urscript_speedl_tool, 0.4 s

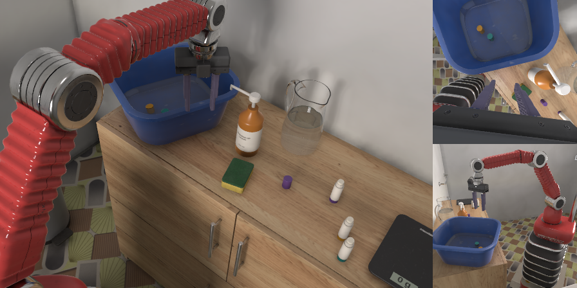R 0 734 879, 0 100 1, 99 0 12, 54. Camera 931, 4 71 71, 100 -6 0

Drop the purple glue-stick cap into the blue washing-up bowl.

speedl(in_tool([-0.141, 0.185, 0.028, 0.00, 0.00, 0.00]), a=5)
rq_move(148)
